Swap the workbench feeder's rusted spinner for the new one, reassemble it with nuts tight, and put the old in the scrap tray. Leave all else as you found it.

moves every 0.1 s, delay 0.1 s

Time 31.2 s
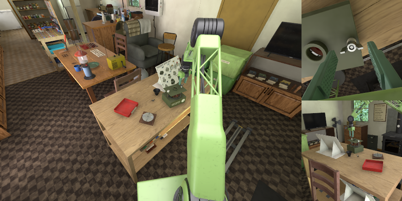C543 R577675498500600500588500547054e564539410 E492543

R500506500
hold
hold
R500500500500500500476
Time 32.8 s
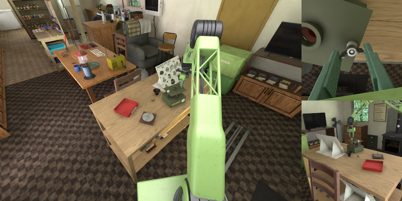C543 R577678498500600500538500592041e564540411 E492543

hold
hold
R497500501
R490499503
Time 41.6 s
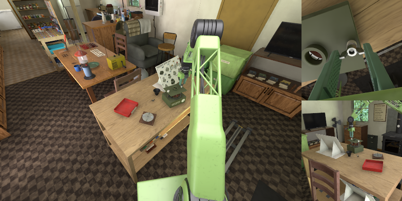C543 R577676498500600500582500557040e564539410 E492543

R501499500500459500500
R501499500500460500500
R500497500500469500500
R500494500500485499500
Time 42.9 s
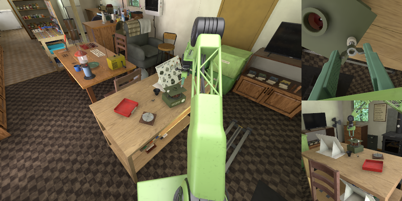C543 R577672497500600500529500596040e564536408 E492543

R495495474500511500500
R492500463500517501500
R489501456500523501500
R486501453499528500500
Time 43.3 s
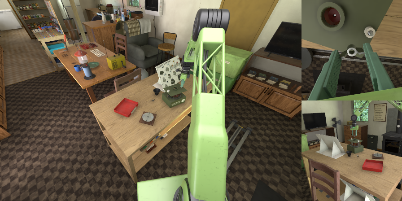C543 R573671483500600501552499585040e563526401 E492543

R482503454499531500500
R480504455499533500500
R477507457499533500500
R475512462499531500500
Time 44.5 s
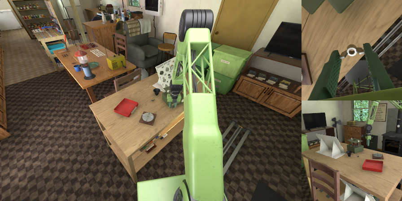C543 R547706444500600500600500501040e547533407 E492543

R490534492500504500500
R496526496500502500500
R500517499
R500511500500500500514
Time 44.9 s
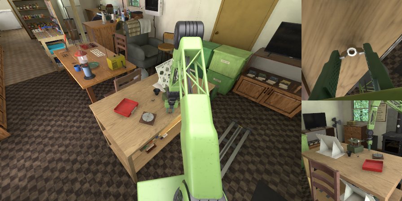C543 R545718442500600500600500497040e544543414 E492543

R500505500
hold
hold
hold
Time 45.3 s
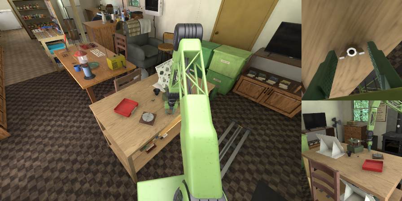C543 R545720442500600500600500497054e544544415 E492543

hold
R500492500
R500482502500500500478
R499470505500499500500
R499461509500498500500
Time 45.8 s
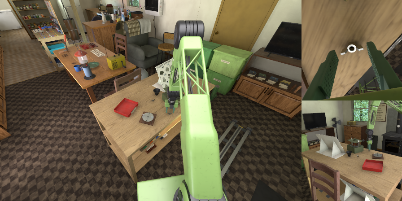C543 R544712443500600500600500497041e544538411 E492543

R499456513500498500500
R499454516500497500500
R499454517500497500500
R499454518500497500500
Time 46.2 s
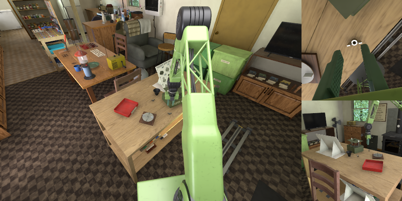C543 R544692449500600500600500501032e544524400 E492543

R498456522500496500500
R497462527499494500500
R497474537500492500500
R497487545500490500500
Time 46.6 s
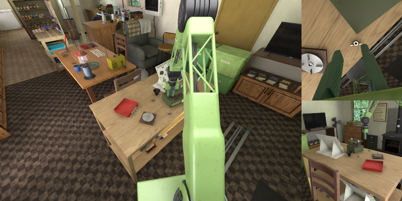C542 R543675462500600500599500510032e543518395 E492543

R496495546500490500500
R497499541500492500500
R498504526500495500500
R499511513
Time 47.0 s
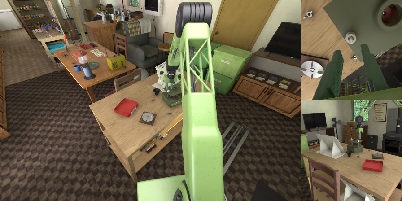C543 R542675478500600499597500522032e543525402 E492543

R499508504
hold
hold
hold
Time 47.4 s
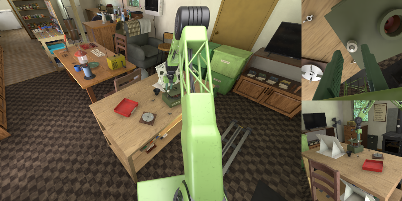C543 R542677479500600500597500523032e542527403 E492543

R500508500
R501515500
R501518501
R500515500
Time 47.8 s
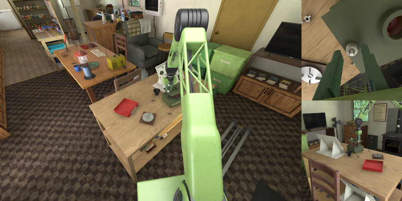C543 R542682479500600500597500523032e543530405 E492543

R500509500
hold
R500500500
R500499500501500501480
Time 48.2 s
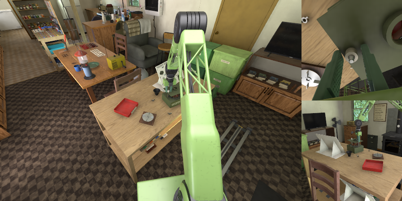C543 R542684480500600500597500523032e542532407 E492543

R500500500
R500500500500500500500
hold
hold
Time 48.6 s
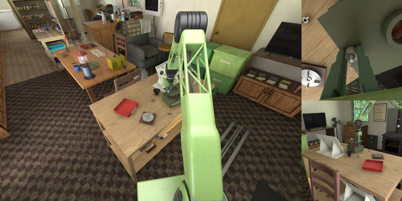C543 R542684480500600500597500523018e543532406 E492543

hold
R500499500500500500493
R500492500
R500483500
R500480500
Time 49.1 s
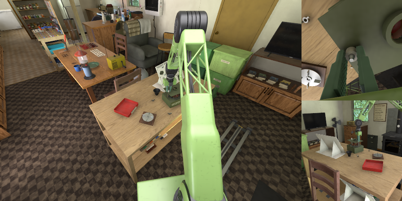C543 R542682479500600500597500523018e543529404 E492543

R500483500
R500490500
hold
R500500500
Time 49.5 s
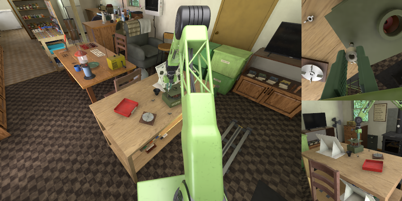C543 R542676480500600500597500523018e543526402 E492543

hold
R499499500
R495497498500499500500
R488495496500498500500
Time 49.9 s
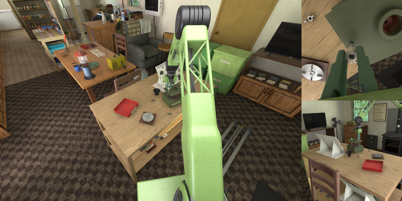C543 R541676479500600500597500523018e542526402 E492543

R476498493500497500500
R466506490500495500500
R463518489500494500500
R465528489500494500500
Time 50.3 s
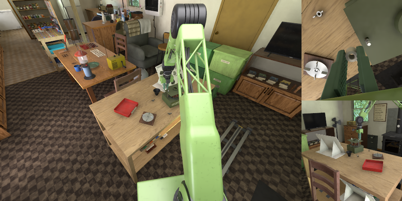C543 R530677476500600500596500529018e534526402 E492543

R468535490500494500500
R469537490500494500500
R470536491500494500500
R470537491500494500500
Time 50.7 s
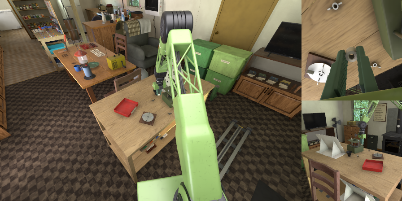C543 R515692471500600500593500537018e523535407 E492543

R470538491500495501500
R470537491500496501500
R472537491500496500500
R474535492500496500500
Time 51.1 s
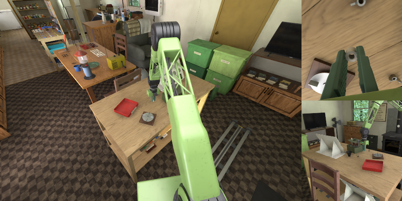C543 R502709467500600500590500544018e513546413 E492543

R483530494
R493524498
R499517500
R500511500501499500514
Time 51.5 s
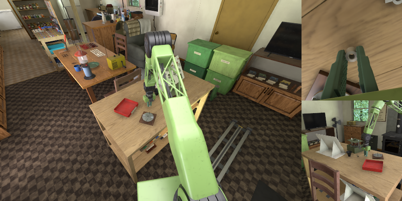C543 R496721465500600500588500547018e508555416 E492543

R500505499
R500501499500500500500
hold
hold
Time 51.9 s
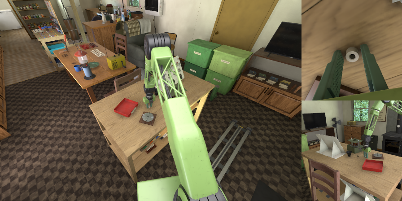C543 R496723465500600500588500547032e508555417 E492543

hold
R501490501
R503480502
R511468504
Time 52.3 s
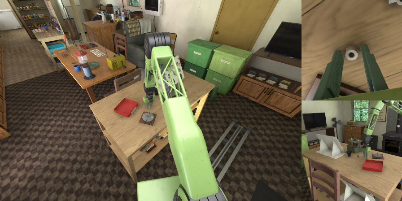C543 R497719466500600500588500547032e509552415 E492543

R519462508
R526458510
R530458512
R531458513
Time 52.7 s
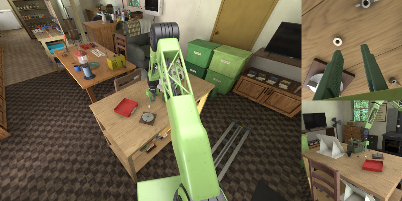C543 R507701470500600500588500547032e518539410 E492543

R532458513
R531458513
R532459513
R535464514
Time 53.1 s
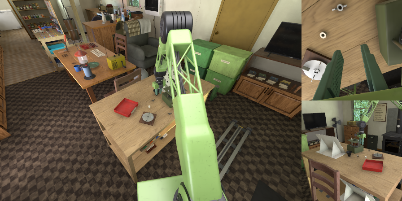C543 R521682476500600500588500547032e530529403 E492543

R539472516
R545485518
R548496520
R550501521
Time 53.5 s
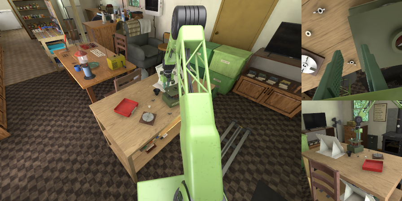C543 R541674484500600500588500547032e542528403 E492543

R550501521
R550499520
R550500520
R548501520
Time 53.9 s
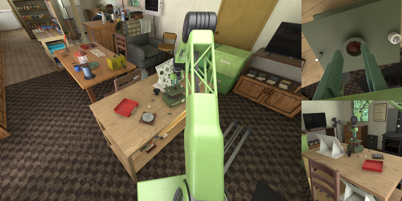C543 R563674492499600500588501547032e556534407 E492543

R543501518
R530505512
R516508507
R506506502
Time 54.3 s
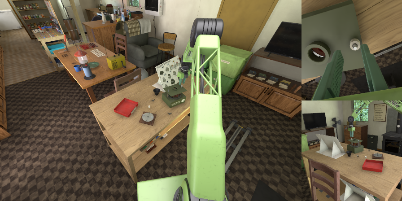C543 R577676498500600500588500547032e564539410 E492543

hold
R499500500
hold
hold
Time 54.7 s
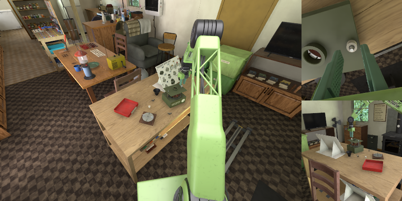C543 R577677498500600500588500547032e565539410 E492543

hold
R500508500
R500516500
R500518501
R500514500
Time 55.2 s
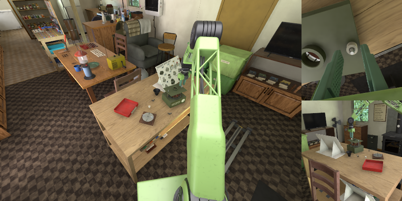C543 R577682498500600500588500547032e565543412 E492543

R500508500
hold
hold
R500500499500500500481
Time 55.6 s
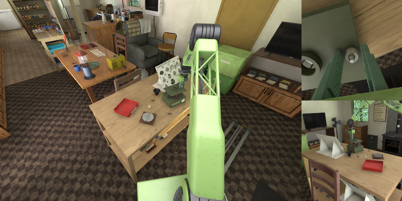C543 R577684499500600500588500547032e565544413 E492543

hold
hold
hold
hold
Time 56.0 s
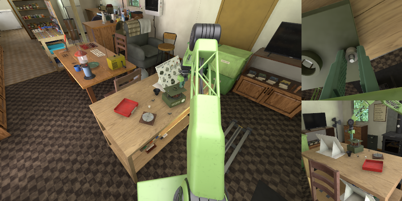C543 R577684498500600500588500547019e565544413 E492543

R500500500500500500492
R500499500
R500491500
R500483500
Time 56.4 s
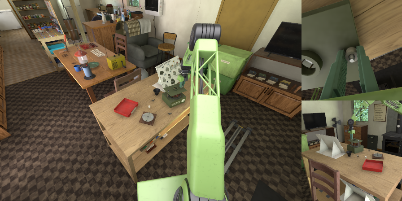C543 R577684498500600500588500547019e565543412 E492543

R500480500
R500483500
R500490500
hold
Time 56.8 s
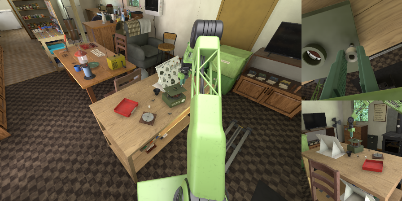C543 R577676498500600500588500547019e565539410 E492543

R500500501
hold
hold
hold
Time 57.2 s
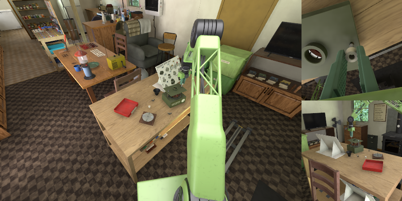C543 R577676499500600500588500547019e565539410 E492543

R493497502
R484494505
R470496509
R459501513
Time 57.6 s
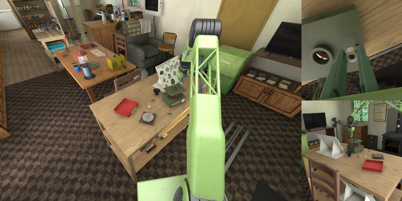C543 R570674501500600500588500547019e560539411 E492543

R451504515
R449504514
R449506510
R448511507
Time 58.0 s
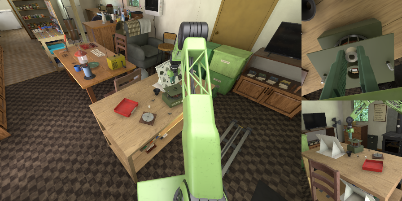C543 R548676506500600500588500547019e546543414 E492543

R450519504
R453526502
R455529500
R455529499
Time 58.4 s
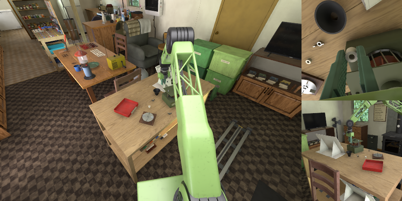C543 R526687507500600500588500547019e533550418 E492543

R456530498
R456530497
R457531495
R458532493
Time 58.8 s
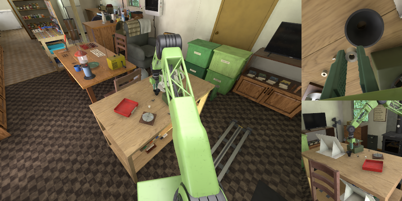C543 R507700506500600500588500547019e520559421 E492543

R463537492
R469539493
R481536495
R490530498
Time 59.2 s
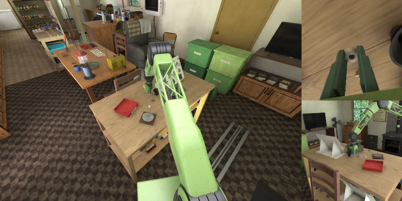C543 R494716503500600500588500547019e511570424 E492543

R497521499
R500513500500500500513
hold
R500502500
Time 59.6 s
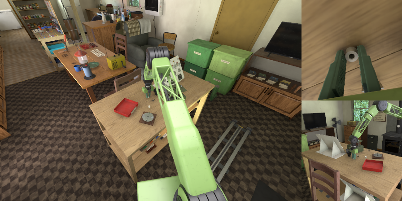C543 R493723503500600500588500547032e510575426 E492543

hold
hold
hold
R500491500
R500480500
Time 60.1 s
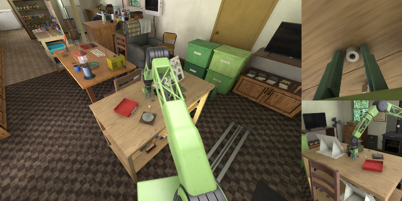C543 R493722502500600500588500547032e510574425 E492543

R501467500
R503458500500500500530
R510453498
R520454495
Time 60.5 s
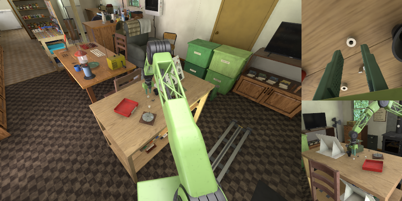C543 R495704502500600500588500547039e512561421 E492543

R530459494
R535463492
R537464492
R538465492
